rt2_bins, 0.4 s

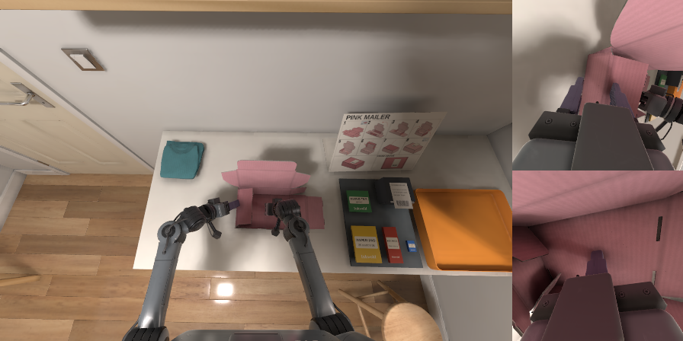R 381 -59 17, 17 25 -95, -1 -97 -26, 0. L 393 109 81, 40 -52 -75, -2 -83 56, 51. Base. Head 0 69. Camera 216 1 931, 36 0 -93, 0 -100 0

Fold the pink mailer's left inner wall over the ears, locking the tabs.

0 128 128 128 128 128 128 255 127 109 129 179 121 129 108 128 128 128 128 128
